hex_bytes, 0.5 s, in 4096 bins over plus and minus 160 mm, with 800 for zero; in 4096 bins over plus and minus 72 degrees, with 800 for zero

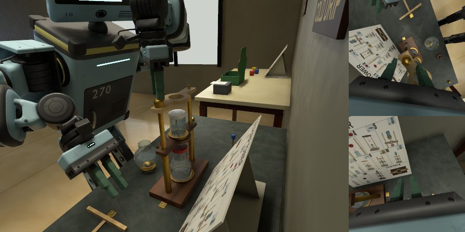R -146 298 322, 56 77 -32, -51 1 -86, 18. L -55 141 506, -1 100 0, -28 0 96, 51. Base. Camera 519, -3 39 92, 100 7 0

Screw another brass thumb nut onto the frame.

8FF8006E27FC8157FCD7380F80F68880F7F07FE8A6800800800
